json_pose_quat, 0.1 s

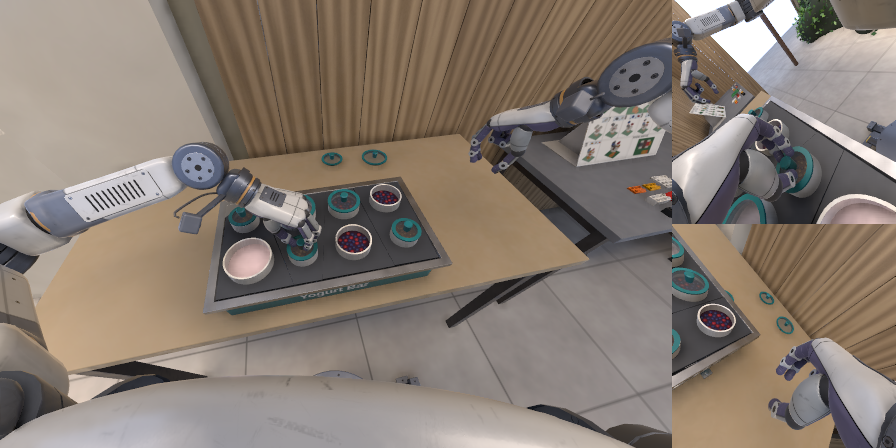R 559 -301 237, 0 1 -100, 82 58 1, 33, tips 15 23 124, 23 71 125, 6 71 125, -10 40 66, -21 39 59. L 384 95 144, -1 -20 -98, 9 97 -21, 16, tips 15 -30 123, 24 -61 125, 5 -61 125, -10 -42 56, -22 -41 51. Base. Camera 126 5 535, 62 4 -78, 6 -100 0
{"right": {"position": [0.559, -0.301, 0.237], "rotation": [0.002, -0.461, -0.888, -0.004], "gripper": 0.033, "thumb": [0.015, 0.023, 0.124], "index": [0.023, 0.071, 0.125], "middle": [0.006, 0.071, 0.125], "ring": [-0.010, 0.040, 0.066], "little": [-0.021, 0.039, 0.059]}, "left": {"position": [0.384, 0.095, 0.144], "rotation": [0.003, -0.045, -0.994, 0.103], "gripper": 0.016, "thumb": [0.015, -0.030, 0.123], "index": [0.024, -0.061, 0.125], "middle": [0.005, -0.061, 0.125], "ring": [-0.010, -0.042, 0.056], "little": [-0.022, -0.041, 0.051]}, "base": [0.000, 0.000, 0.000]}

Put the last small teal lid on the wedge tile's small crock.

{"left": {"gripper": 0.021, "thumb": [0.015, -0.029, 0.123], "index": [0.024, -0.064, 0.125], "middle": [0.005, -0.064, 0.125], "little": [-0.021, -0.041, 0.052]}}
